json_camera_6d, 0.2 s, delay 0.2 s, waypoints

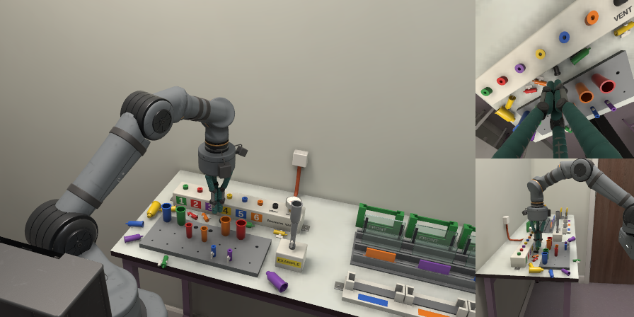R -60 143 1275, -2 87 50, 99 9 -12, 2. Base. Camera 1641, 2 -87 -50
{"arm": {"position": [-0.060, 0.143, 1.275], "rotation": [0.147, -0.490, 0.859, 0.989, 0.093, -0.116], "gripper": 0.002}, "base": [0.000, 0.000, 0.000]}

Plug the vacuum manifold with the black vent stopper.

{"arm": {"position": [-0.051, 0.160, 1.294], "rotation": [0.121, -0.498, 0.858, 0.992, 0.081, -0.093], "gripper": 0.001}, "base": [0.000, 0.000, 0.000]}
